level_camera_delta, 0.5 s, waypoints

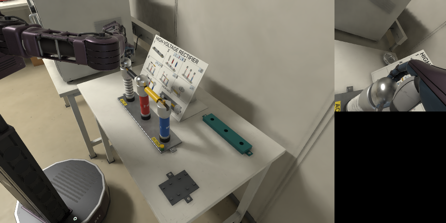R -201 475 909, 0 100 0, 20 0 98, 48, tips 13 9 105, 20 69 105, 5 69 105, -9 36 47, -18 35 43. Base. Camera 701, 0 66 76, 100 1 0

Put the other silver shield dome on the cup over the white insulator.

R499511500500500500486t500507500i500497500m500497500r500500500l500500500 B500500500
